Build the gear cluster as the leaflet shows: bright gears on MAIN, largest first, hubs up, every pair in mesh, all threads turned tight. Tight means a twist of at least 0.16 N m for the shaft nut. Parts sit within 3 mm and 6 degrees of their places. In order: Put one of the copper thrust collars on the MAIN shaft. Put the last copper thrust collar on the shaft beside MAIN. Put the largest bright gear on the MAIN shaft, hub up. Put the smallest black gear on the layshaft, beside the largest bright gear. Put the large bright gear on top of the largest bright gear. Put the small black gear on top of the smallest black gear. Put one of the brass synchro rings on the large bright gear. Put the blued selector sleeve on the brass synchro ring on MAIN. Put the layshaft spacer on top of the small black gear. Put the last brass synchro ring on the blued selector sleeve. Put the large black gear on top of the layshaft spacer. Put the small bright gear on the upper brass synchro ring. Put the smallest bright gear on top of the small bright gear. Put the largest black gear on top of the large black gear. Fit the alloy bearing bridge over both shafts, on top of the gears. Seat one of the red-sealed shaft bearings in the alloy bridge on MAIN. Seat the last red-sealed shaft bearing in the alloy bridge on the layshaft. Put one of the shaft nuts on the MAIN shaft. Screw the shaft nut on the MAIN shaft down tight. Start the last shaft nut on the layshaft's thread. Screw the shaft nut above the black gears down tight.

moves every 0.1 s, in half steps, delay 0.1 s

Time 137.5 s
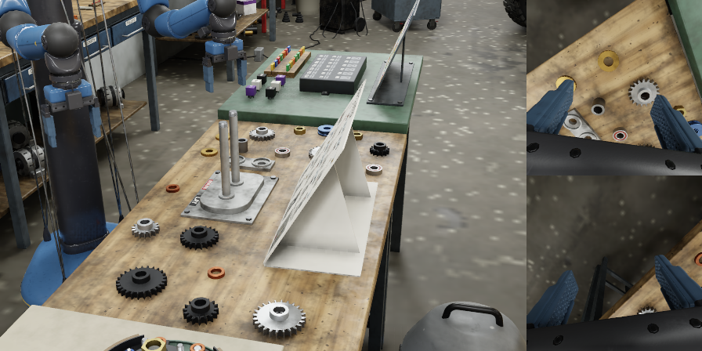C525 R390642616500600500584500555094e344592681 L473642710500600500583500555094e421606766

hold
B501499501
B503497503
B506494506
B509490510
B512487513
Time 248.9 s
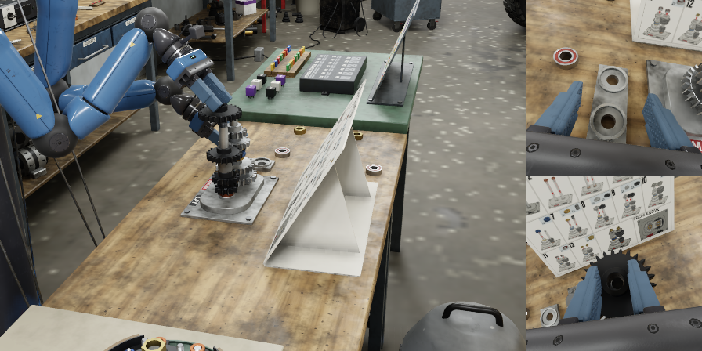C525 R478618604565568467455499411034e386630596 L484665661579556475470500405074e357635685

hold
hold
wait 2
R496494501
hold
hold
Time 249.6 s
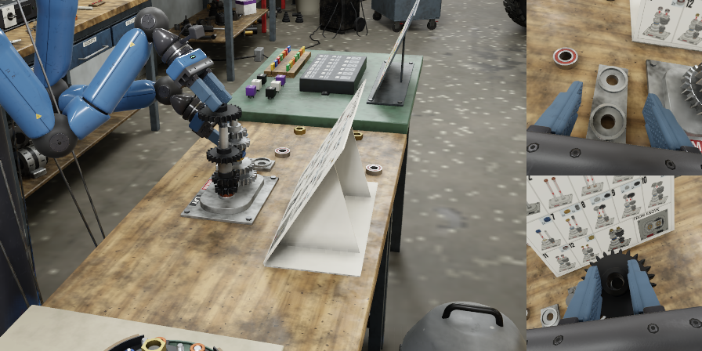C525 R478618604565568467455500411034e386630596 L484665661579556475470500405074e358635685

R498496501
hold
R502500499 L506504498
R506504498 L515514496500498500500
R506508498 L523526493
R502510499 L527532492500498500500
R500512500 L521532494
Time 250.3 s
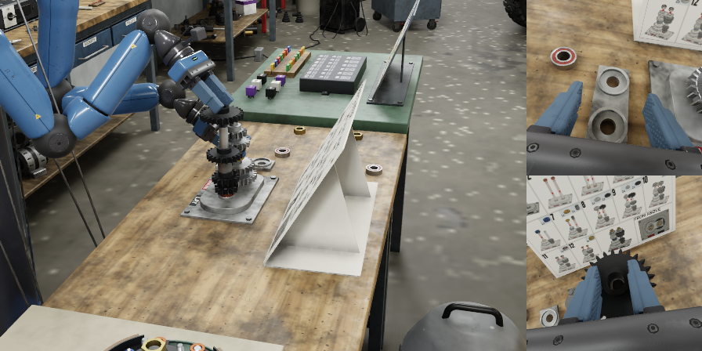C525 R479619603565568467455500411034e386631595 L487668661579556476471500404074e361636685

R498512501 L512526497500498500500
R496514501 L504522499
R494516502 L502516499
R496518501 L500510500500500500460
R497526503500498500500 L500504500500500500460
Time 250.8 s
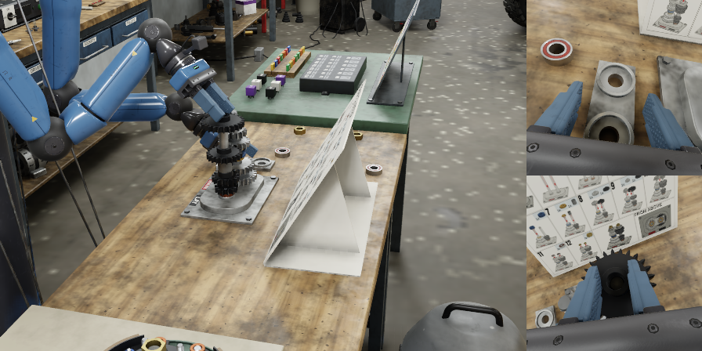C525 R479625603566568467455500411034e383632594 L490676660579556477472500404074e365637684

R497528503 L498500501500500500460
R496526501 L498498501
R496520501
R497518503 L498498501500500500460
R497516503 L498498501500500500490
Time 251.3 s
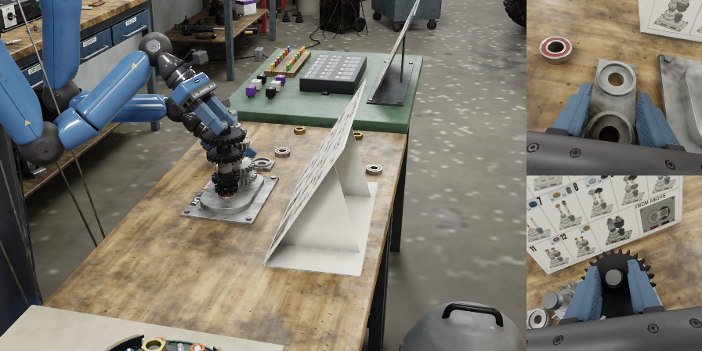C525 R479632603566568467456500410034e379634592 L490676660579556477472500404053e365637684

R497514503 L500498500500500500490
R496508501 L500498500500500500490
hold
L498498501
hold
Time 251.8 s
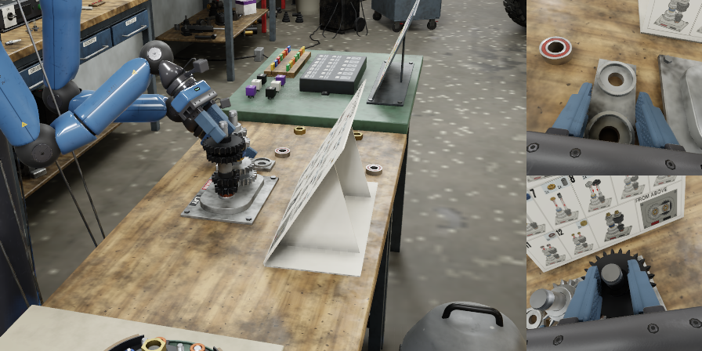C525 R479636603566568467456500410034e378634591 L490676660579556477472500404053e365637684

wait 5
L496498501
hold
hold
hold
R499498502500500500514 L498478501500504500500
L499456498500510500500
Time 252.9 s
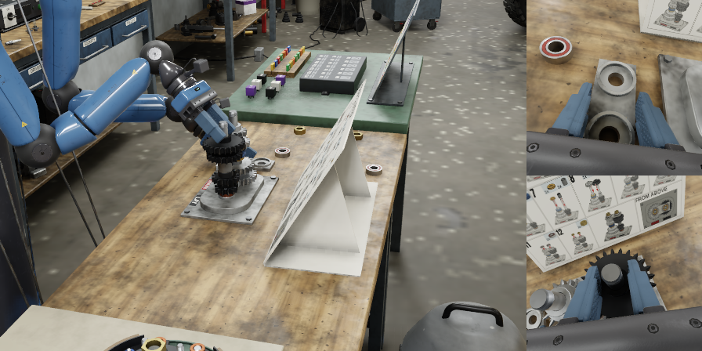C525 R479636603565568467456500410034e378634591 L490676660579557477472500404053e364637684

L505428490500526500500
R498500501 L514406477500542500500
L522394462499554498500
R498500499 L525390449499562498500
R487488506 L524388439500566500500
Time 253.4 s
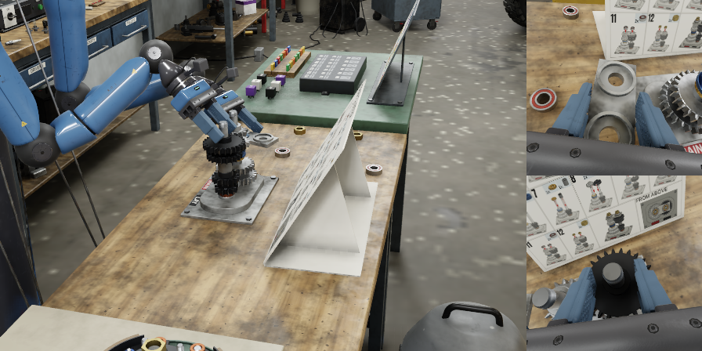C525 R479635604566568467456500410048e378634591 L493653653566556451440500420053e374638682

R472470510 L521390434500568500500
R454452499499502498500 L511396428498570501500
R441444477499508496500 L498402421498572501500
R448462436499512496500 L480416414500574500500
R460484395498516499500 L460434412500574500500
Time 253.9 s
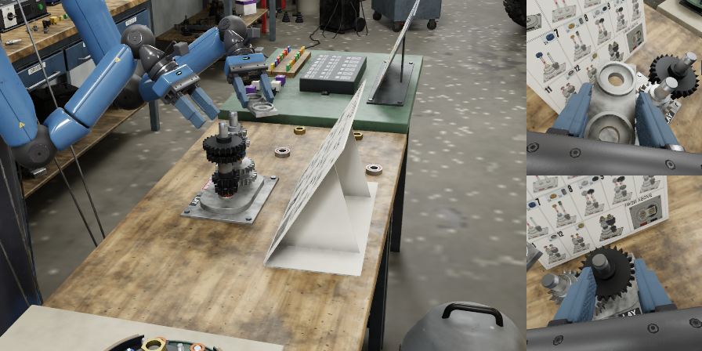C525 R468625601566567465453501412048e375635591 L496626634523556420404500473053e410634682

R464498375498518499500 L442462413498566501500
R462500374499520498500 L432488422498556501500
R458498377500524500500 L440502444500540500500
R455496380500526500500 L457506467500526500500
R452496383500526500500 L479504485
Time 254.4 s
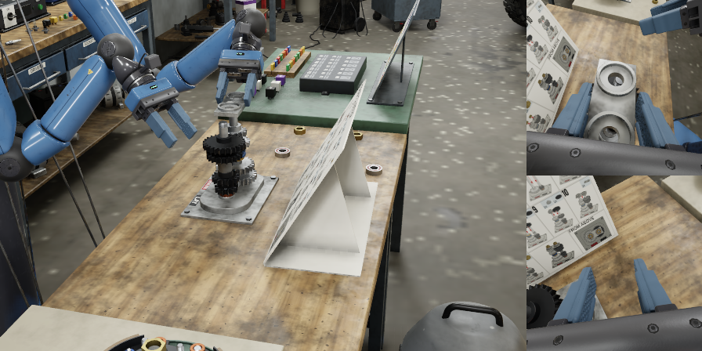C525 R458624568559566453437501422048e366638582 L481620615481556420403500523053e425628675

R449494381499528502500 L495502495
R449492381501530502500
R449490379501532502500
R447486380501534502500
R446484384501534502500
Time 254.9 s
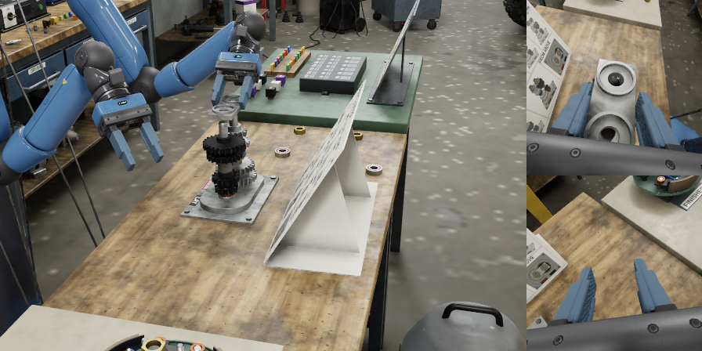C525 R444622535543567440419500442048e361638578 L480621613478556420403500526053e424628674

R450482392501532502500
R457480402500530500500
R468484426500524500500
R481488449500516500500
R490492474498510501500
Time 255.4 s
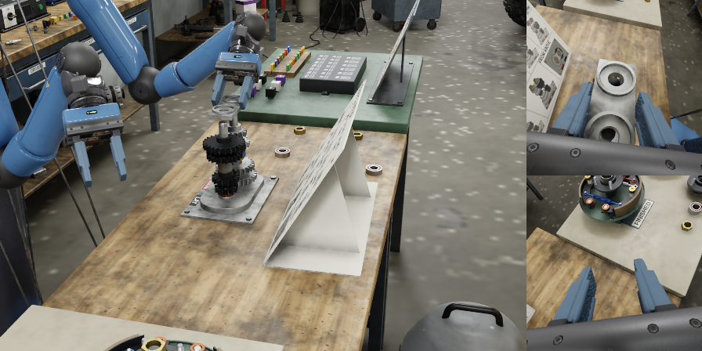C525 R433618510526568432407501464048e367637572 L480621613478556420403500526053e424628674

hold
R500498500500500500500
hold
hold
hold
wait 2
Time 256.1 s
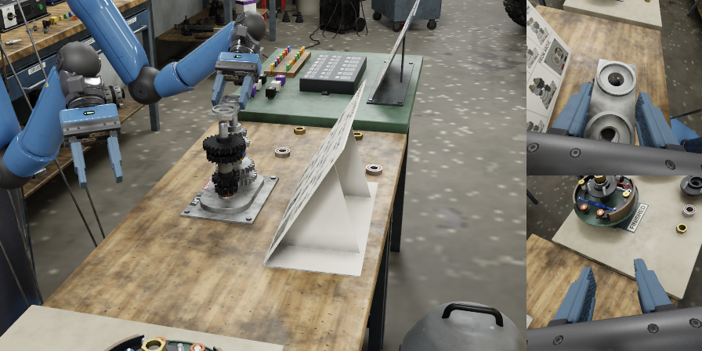C525 R432618508524568431406500467048e369637571 L480621613478556420403500526053e424628674

L500498500
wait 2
L499502496
L496504493
L495504491
L495504491
L496508495
